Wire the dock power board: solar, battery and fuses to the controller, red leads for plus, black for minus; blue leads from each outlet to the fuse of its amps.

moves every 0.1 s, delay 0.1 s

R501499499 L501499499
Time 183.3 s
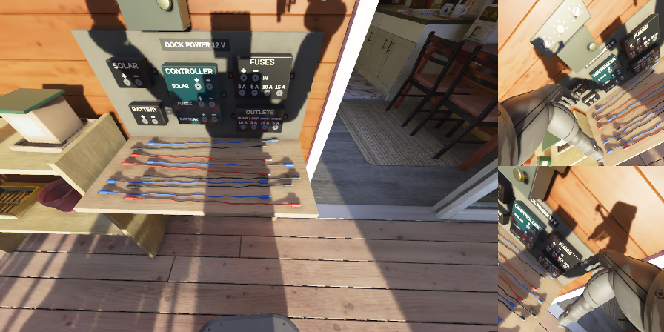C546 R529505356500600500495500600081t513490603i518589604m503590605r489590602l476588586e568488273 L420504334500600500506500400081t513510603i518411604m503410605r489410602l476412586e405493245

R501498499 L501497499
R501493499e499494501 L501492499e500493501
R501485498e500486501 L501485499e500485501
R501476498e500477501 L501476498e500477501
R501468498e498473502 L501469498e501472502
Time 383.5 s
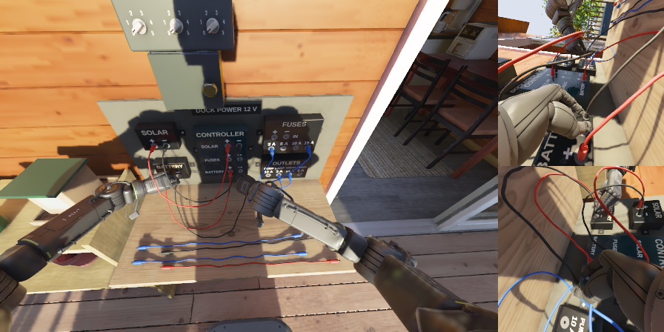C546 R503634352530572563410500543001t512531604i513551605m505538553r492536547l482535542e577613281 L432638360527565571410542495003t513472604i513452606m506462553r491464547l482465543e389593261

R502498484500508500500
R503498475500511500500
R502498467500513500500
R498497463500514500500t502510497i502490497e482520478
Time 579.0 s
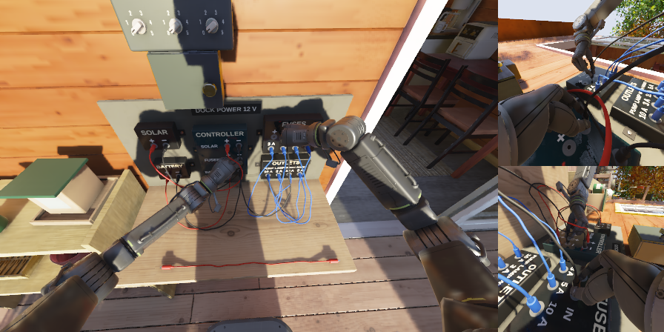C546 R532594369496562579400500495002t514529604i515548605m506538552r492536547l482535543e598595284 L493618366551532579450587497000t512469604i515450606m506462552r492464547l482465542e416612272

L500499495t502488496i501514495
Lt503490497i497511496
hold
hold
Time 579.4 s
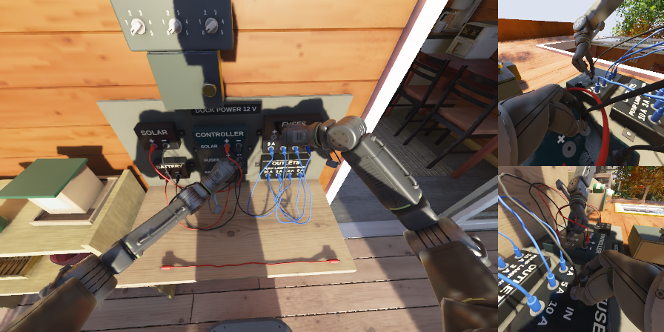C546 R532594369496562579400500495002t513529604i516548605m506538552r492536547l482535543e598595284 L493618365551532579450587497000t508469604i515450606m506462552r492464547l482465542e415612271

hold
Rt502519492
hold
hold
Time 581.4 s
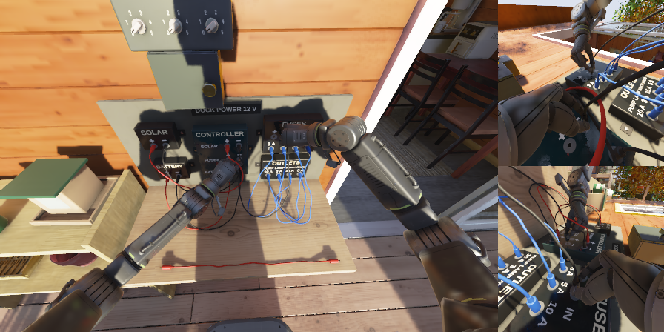C546 R532594369496562579400500495002t514529604i513549605m506538552r492536547l482535543e598595284 L493619364543538582451586486001t510470605i514450606m506462552r492464547l482465542e418617266

Rt500511496i502488495 L499498501
Rt500513495i502486494 L499499502
Rt500515495i503484494 L500499504
Rt500517494i503482493 L500499504
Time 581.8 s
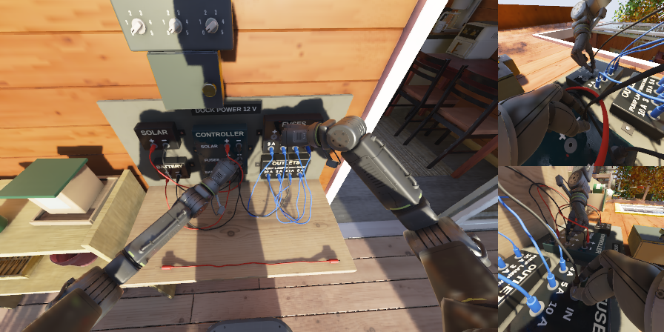C546 R532594369496562579400500495002t514529604i513549605m506538552r492536547l482535543e598595284 L492618365543538582451586486001t510470605i514450606m506462552r492464547l482465542e418616266

Rt501519493i504480492 L500499504
Ri502480491
Rt501517494i501482492 Lt503487496i501512496
Rt502519492i504481491 Lt503485495i501515495
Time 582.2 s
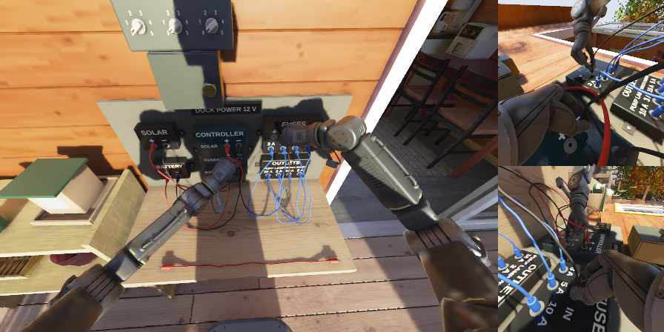C546 R532594369496562579400500495002t513529604i513548605m506538552r492536547l482535543e598595284 L493618366543538582451586486001t511470605i514450606m506462552r492464547l482465542e419616267

Rt501517493i503482492 Lt503483494i502517494
Rt502519492i504481491 Lt504480493i504519493
Rt501518493 Lt504477491i504521491
Rt502518493i500482491 Lt504476490i500522489
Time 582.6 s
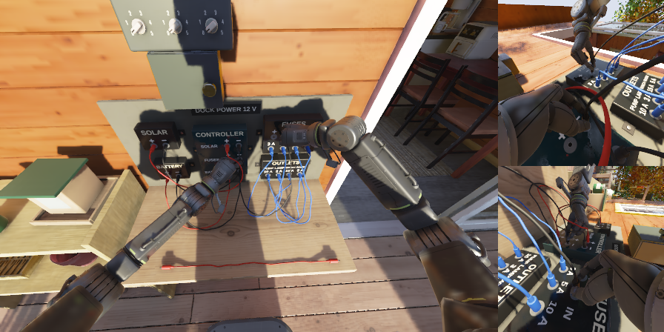C546 R532594369496562579400500495002t513529604i515548605m506538552r492536547l482535543e598595284 L492618366543538582451586486000t511469605i521452606m506462552r492464547l482465542e419616268

Rt502519492i504481491 Li496520490
R501500501500498500500t502522491i504479490 Lt509472487i502527485
R502500502500496500500t501517494i503483493 L500501503501501500500t510470485i504528484
R503500504500493500500 L499502504503502500500i505528484
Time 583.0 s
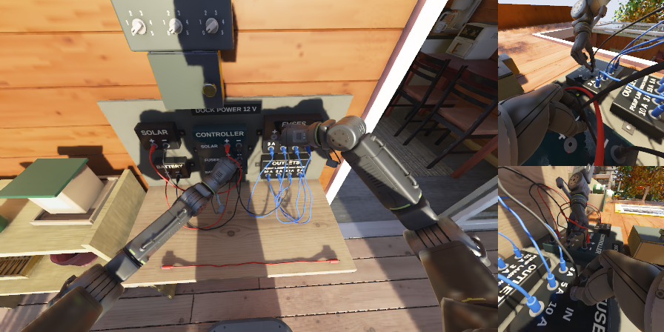C546 R532594369496562579400500494002t514529604i513548605m506538552r492536547l482535543e598595285 L492618366543538582451586486000t505469604i514452605m506462552r492464547l482465542e419616268

R503499506500490500500t502520492i504480491 L499502505505503500500
R503500509500489500500t502523490i505477489 L499502506506503500500
R503500510500488500500t501526488i505474486 L500502506507503500500
R503500509501489500500i506473485 L500502505506503500500t518481492i502512492
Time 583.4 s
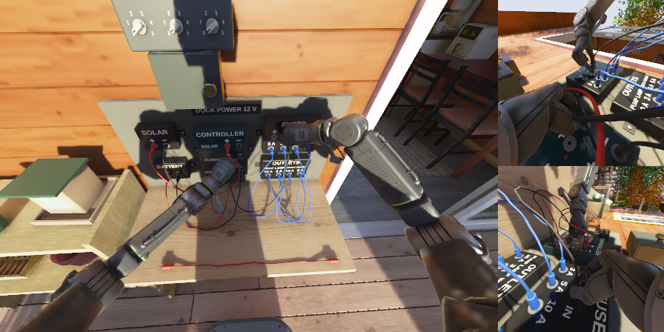C546 R533594370488562578401500485001t516529604i513548605m506538552r492536547l482535543e598594286 L492619368546534582451587491000t497455597i516469598m506462552r492464547l482465542e419615270

L499501503t515497501i500497502
R501500507 Lt512498502
Lt511497501i500495504
Lt511494498i501502499
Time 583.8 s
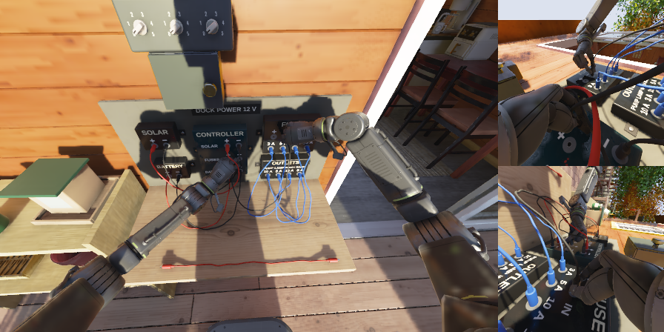C545 R533593372482561577403500477001t516530603i513549605m506538552r492536547l482535543e597593288 L492619368548530583451587497000t504452597i517468599m506460553r492464547l482465542e419614272

R500502506500500500500 Lt509489494i501509494
Rt497525488 Lt506488493i502509494
Lt504517507i497484508m500502504r500501504l501502504
Rt495524489 Lt504513507i497487508m499502510r500502509l501503508
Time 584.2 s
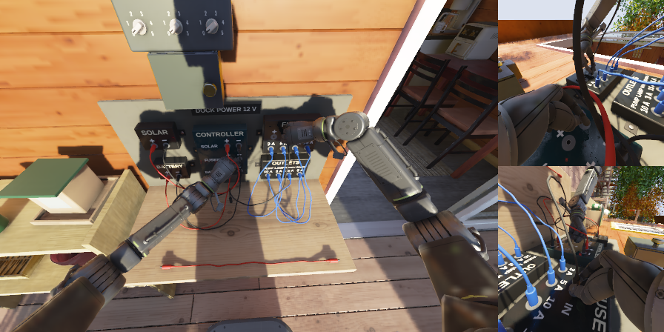C545 R533593372481562577403500476000t518531603i513549605m506538552r492536547l482535543e597593287 L492619369548530583451587497000t508452598i517470598m506461552r492464547l482465542e419613272

Li498490506r500502508
Lt505507504i499494503
R500500500500500500500 Lt505505504i499496502m500500502
Lt506502503
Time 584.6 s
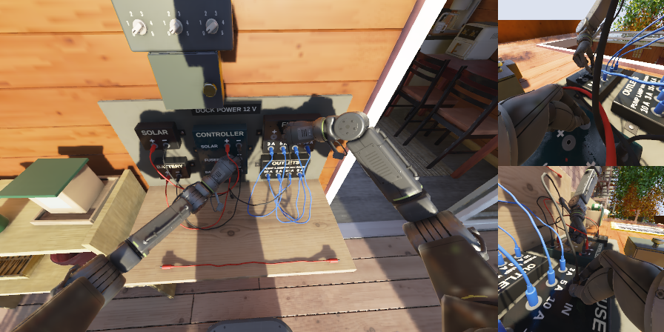C545 R533593372481562577403500476000t518531603i513549605m506538552r492536547l482535543e597593288 L492619369548530583451587497000t507458602i515465603m505463562r492466555l482468550e419613272

Lt506498500i500502499
Rt495524488i506472484 Lt508485494i503513493m500501498r500500498l500500498
Lt510474487i505522485m500500497
Lt510473486i505523484m500500497r500500497l501500498
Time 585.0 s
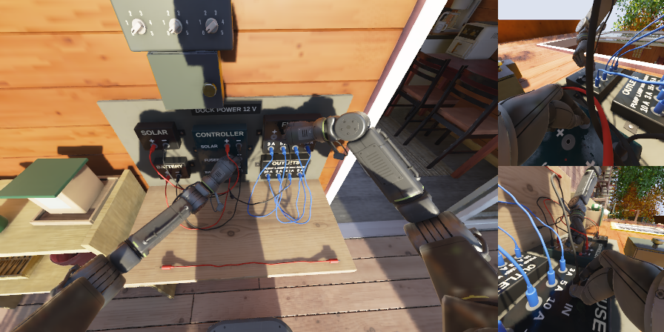C546 R533593371481562576403500476000t516530603i513549605m506538552r492536547l482535543e598593287 L492619369547530583451587496000t507457603i516467602m505462561r492466554l482468549e419613272

R499500502t495524488 Lt509476487i504518486l501500498
Li503513490m500500498r500500498
Lt509480489i502508493m500500498r500500498l500500498
Li502507495m500500498r500500498l500500498
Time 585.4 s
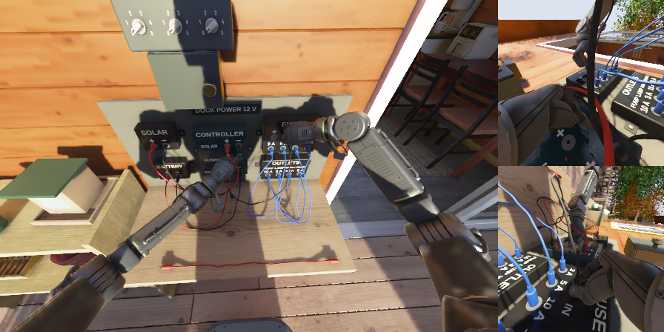C546 R533593371481562576403500476001t516530603i513549605m506538552r492536547l482535543e598593287 L492619369547530583451587496000t507452600i518478595m505460560r492466552l483468547e419613272

Rt494524489i506471484 Lt509482490m500500498r500500498
Li502508494r500500498l500499498
Li502510492r500500498
Lr500499498
Ll500499499
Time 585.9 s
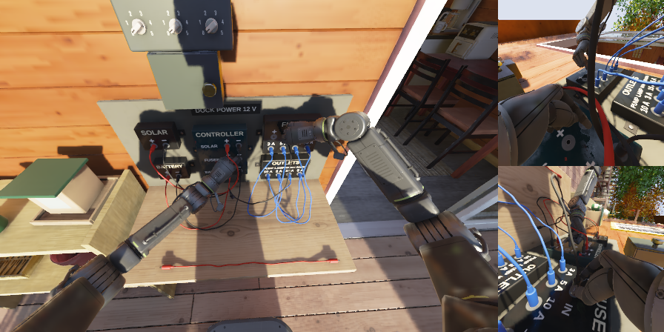C546 R533593371481562576403500476001t515530603i513548605m506538552r492536547l482535543e598593287 L492619369548530583451587496000t507449599i518476597m505457559r492466549l482467544e419613272

Lr499499499
Lr499499499
Ll500499499
Rt494525488 Lr500499499
Lr500499499
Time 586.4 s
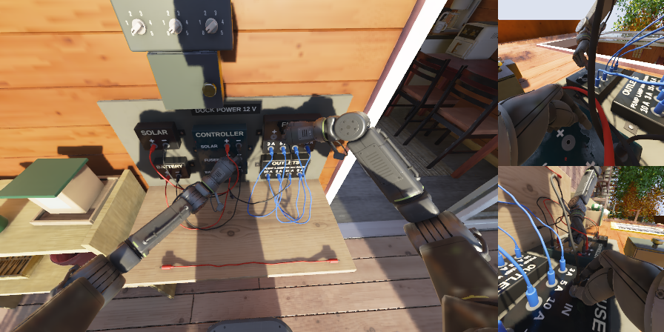C546 R533593371481562576403500476001t515530604i513548605m506538552r492536547l482535543e598593287 L492619369548530583451587496000t508449599i518477596m505457559r491465547l482465543e419613272

Lt507485492
hold
hold
hold
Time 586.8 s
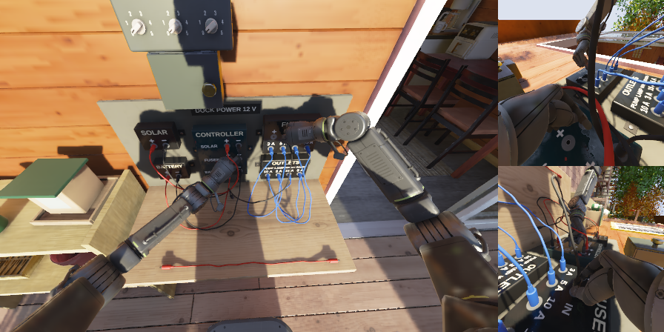C546 R533593371481562576403500477001t514530603i513548605m506538552r492536547l482535543e598593287 L492619369548530583451587496000t508449599i518477596m505457559r491464547l482465543e419613272

Lt508484491
hold
hold
hold
